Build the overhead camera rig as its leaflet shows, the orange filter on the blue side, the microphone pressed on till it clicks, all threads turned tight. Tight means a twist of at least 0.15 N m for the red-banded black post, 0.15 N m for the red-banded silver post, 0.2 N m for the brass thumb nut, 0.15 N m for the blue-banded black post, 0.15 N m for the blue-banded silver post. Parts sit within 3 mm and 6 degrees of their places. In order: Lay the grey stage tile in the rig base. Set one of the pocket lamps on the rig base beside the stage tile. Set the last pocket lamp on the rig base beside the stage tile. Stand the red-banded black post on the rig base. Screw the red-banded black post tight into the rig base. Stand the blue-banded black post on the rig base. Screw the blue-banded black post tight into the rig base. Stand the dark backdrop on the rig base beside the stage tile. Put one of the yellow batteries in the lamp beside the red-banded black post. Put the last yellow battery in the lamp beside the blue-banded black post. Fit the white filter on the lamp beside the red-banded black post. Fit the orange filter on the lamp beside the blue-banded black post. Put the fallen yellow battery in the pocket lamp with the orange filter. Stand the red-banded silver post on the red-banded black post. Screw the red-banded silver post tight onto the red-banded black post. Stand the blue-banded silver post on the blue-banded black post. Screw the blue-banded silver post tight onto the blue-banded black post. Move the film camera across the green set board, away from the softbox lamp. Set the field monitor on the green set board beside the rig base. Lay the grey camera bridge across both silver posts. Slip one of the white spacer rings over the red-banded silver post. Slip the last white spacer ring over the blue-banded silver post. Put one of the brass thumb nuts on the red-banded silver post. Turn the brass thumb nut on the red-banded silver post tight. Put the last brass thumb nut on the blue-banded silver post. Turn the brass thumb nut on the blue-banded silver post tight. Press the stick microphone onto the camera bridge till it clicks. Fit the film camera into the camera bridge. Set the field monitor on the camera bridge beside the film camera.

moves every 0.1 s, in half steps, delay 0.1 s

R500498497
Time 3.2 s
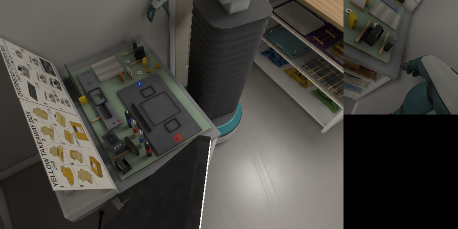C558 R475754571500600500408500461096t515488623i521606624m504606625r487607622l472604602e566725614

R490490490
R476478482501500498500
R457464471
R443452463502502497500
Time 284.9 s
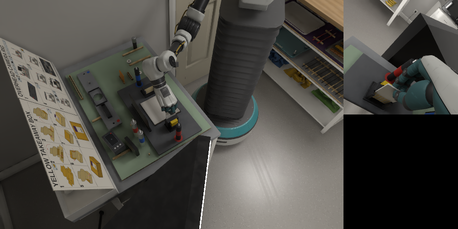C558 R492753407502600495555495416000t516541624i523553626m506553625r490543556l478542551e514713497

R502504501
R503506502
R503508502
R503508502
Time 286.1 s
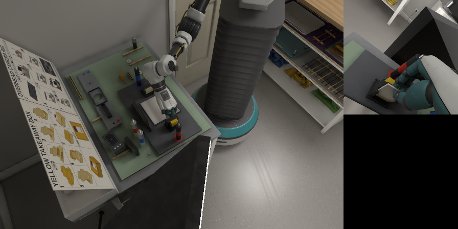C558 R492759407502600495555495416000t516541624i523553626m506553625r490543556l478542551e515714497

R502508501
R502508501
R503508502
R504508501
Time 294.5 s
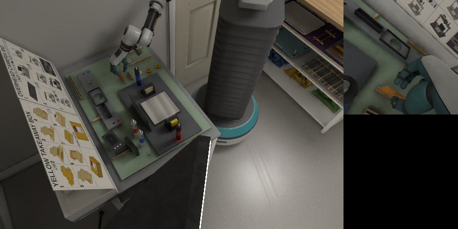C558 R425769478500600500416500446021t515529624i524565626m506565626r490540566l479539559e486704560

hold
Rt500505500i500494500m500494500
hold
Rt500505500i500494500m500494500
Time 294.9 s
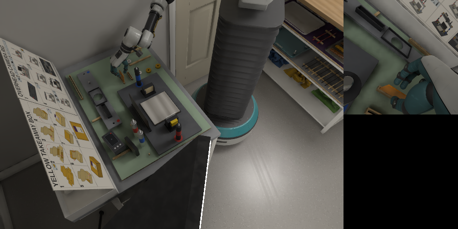C558 R425771478499600500416500446019t515530624i524563626m506563626r490540566l479539559e487705559

Rt500504500i500494500m500494500
Rt500504500i500494500m500494500
Rt500504500i500493499m500494499
Rt500504500m500499499
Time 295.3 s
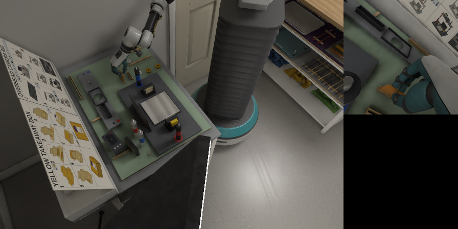C558 R425771478499600500416500446006t515535624i524556626m506556626r490540566l479539559e487705559

Rt500504500i500499499
Rt500503499i499497499m500497499
Rt501511496i498492497m499492497r500500498l500501499
Rt502518493i497488496m499489495r500500497l500500497
Rt502520492i496487495m499489494l501500497
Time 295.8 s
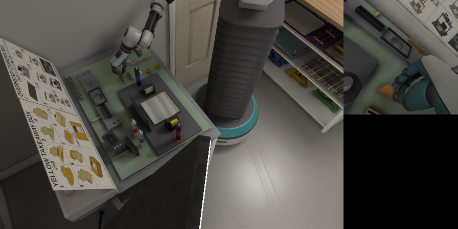C558 R425771478499600500416499446000t515539624i524553626m506554626r490540565l479539559e487705559

Rr500500497l501501497
Ri497489495r500500497l501501498
Rm499490495r500500497l500500498
Rr500500497l500500498
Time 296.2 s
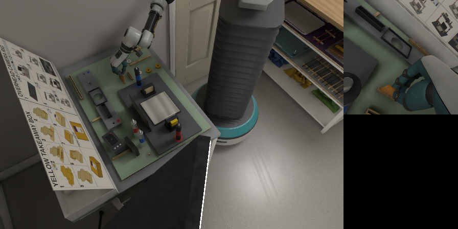C558 R425771477499600500416499446000t515539624i523552626m507552625r490540561l479540555e487705559

hold
Rr499501498l500501498
R504484501
R503460500
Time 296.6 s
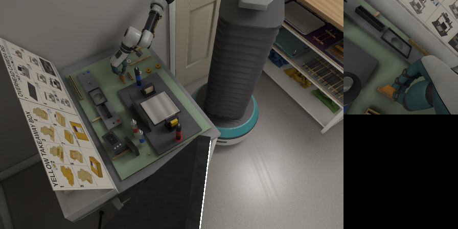C558 R425771478499600500416499446000t515540624i524552626m507553625r490541558l479540552e487705559

R506442489501492498500r500501499l500501499
R511438471501480498500
R517444453501470498500
R521450445501462498500r500501499
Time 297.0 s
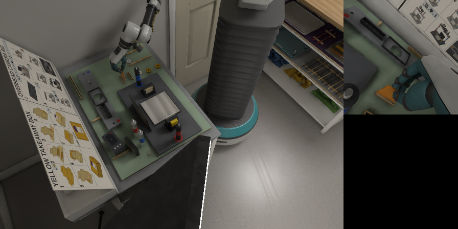C558 R426761474500600500421500439000t515540624i524552625m507552625r490541557l478541551e483698561

R524456448502460497500
R525460453501460498500
R527462460501460498500
R531468465503460500500
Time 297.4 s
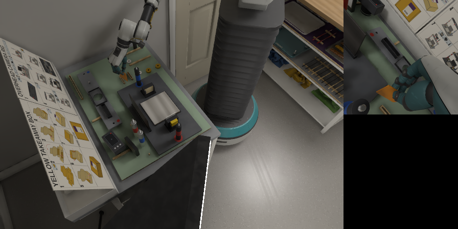C558 R430753464501600502440502420000t515540624i524552625m507552625r490542556l478542551e480696556

R533470469501460498500
R534474471501460498500
R533476475500462500500
R537480477500462500500
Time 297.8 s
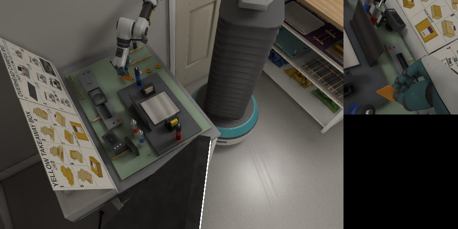C558 R436748458501600503465503407000t515540624i524552625m507552625r490542556l478542551e479695552

R538484483500460500500
R539486484498460499500
R540488487498460499500
R541490488498460499500
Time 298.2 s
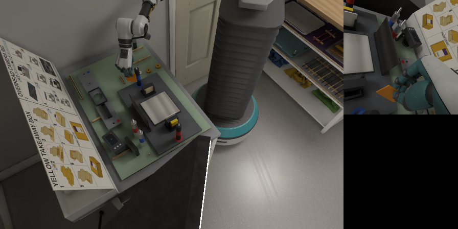C558 R444745454500600503491503400000t515540624i524552625m507552625r490542556l478542551e479695550

R543494489498462499500
R543496492497462498500
R545500493497462498500
R545502493495460496500
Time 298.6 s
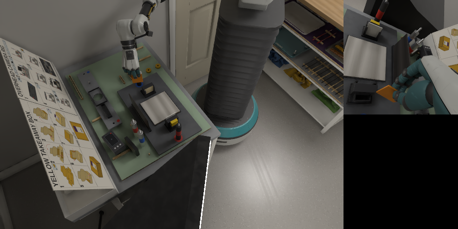C558 R452745452501600502518502402000t515540624i524552625m507552625r490542556l478542551e479696548

R544504495495462496500
R544506498494462498500
R541508498494466498500
R536508499495472496500
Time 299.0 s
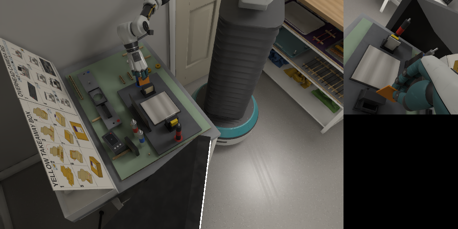C558 R460746451502600498543498410000t515540624i524552625m507552625r490542556l478542551e480698545

R523502499497482498500
R511498498
hold
hold
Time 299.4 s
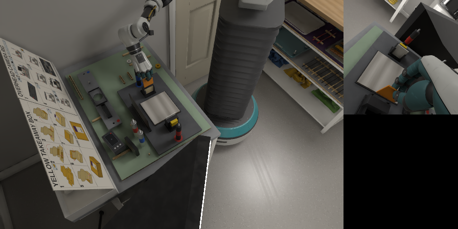C558 R464747451504600497553495415000t515540624i524552625m507552625r490542556l478542551e481700543

hold
R506508499503500502500
R507518498504502505500
R507524500504502505500
R503522502502500504500t503519491i498490496r500501499
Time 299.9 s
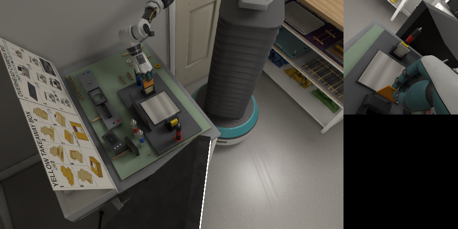C558 R464750451502600498553497415000t515540624i524552625m507552625r490542556l478542551e483702542

R502512504502500504500
R502502501
hold
hold
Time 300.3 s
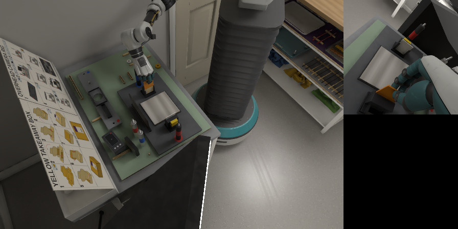C558 R464753451500600499552499415000t516540623i525552625m507552625r490543556l478542551e484704542

hold
hold
R502498501
R502498501499500502500
hold
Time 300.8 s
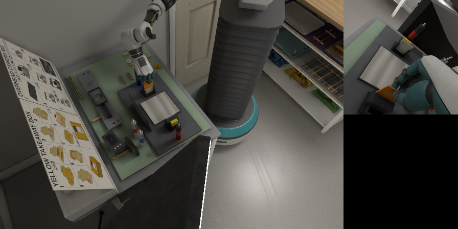C558 R464753451500600499552499415000t516540623i525552625m507552625r490543556l478542551e484704542

R502500501499500502500
R502502501
R504506501
R503506500
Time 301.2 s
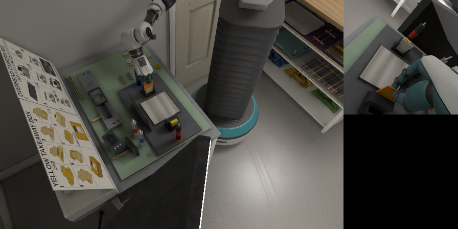C558 R464754451499600499552499415000t516540623i525552625m507552625r490543556l478542551e484704543

R503508500
R502508501
R502510501
R502508501
